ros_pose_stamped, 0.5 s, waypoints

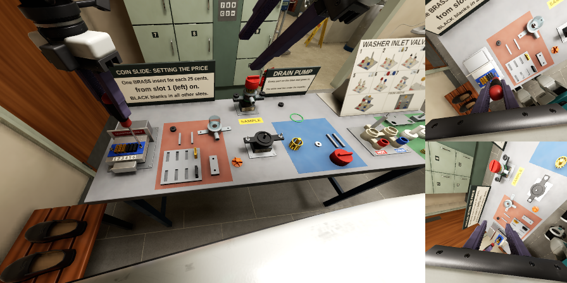R 429 -159 350, 50 32 -80, -81 -16 -57, 54. L 479 157 214, 0 0 -100, -49 -87 0, 29. Base. Head -13 52. Camera 144 -16 451, 61 -14 -78, -22 -98 0
right_pose: {position: {x: 0.4289, y: -0.1593, z: 0.3497}, orientation: {x: -0.753, y: 0.578, z: -0.107, w: 0.296}}
right_gripper: {position: 0.0536}
left_pose: {position: {x: 0.4794, y: 0.1571, z: 0.2136}, orientation: {x: -0.967, y: 0.254, z: -0.001, w: 0.001}}
left_gripper: {position: 0.0286}
base: {forward: 0.0000, left: 0.0000, turn_left: 0.000}
head: {pan: -0.221, tilt: 0.900}

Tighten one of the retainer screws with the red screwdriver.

right_pose: {position: {x: 0.4288, y: -0.1593, z: 0.3494}, orientation: {x: -0.754, y: 0.577, z: -0.107, w: 0.296}}
left_pose: {position: {x: 0.4822, y: 0.1586, z: 0.2143}, orientation: {x: -0.944, y: -0.329, z: 0.000, w: 0.001}}
left_gripper: {position: 0.0000}
base: {forward: -0.0001, left: 0.0000, turn_left: 0.000}
